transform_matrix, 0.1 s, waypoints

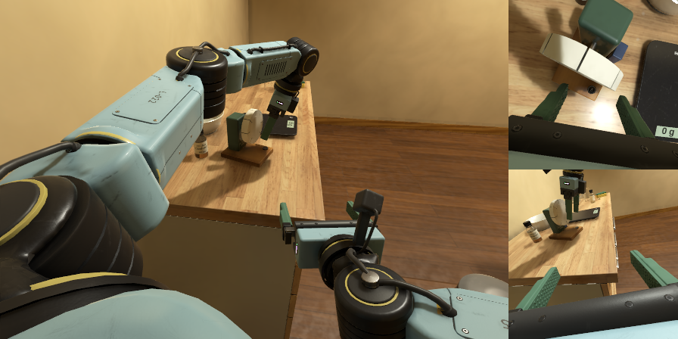R 355 264 88, 56 79 -26, 82 -57 1, 110. L 496 579 85, -22 26 -94, 75 66 1, 76. Camera 73 71 399, 49 66 -57, 81 -59 0
right matrix: 0.146 0.818 0.556 0.355 0.219 -0.575 0.789 0.264 0.965 0.007 -0.263 0.088; gripper: 0.110
left matrix: -0.626 0.749 -0.217 0.496 0.702 0.662 0.262 0.579 0.340 0.012 -0.940 0.085; gripper: 0.076

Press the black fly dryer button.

right matrix: 0.150 0.812 0.564 0.355 0.217 -0.583 0.783 0.264 0.965 0.005 -0.264 0.088
left matrix: -0.619 0.756 -0.213 0.493 0.709 0.655 0.262 0.583 0.338 0.012 -0.941 0.066; gripper: 0.036
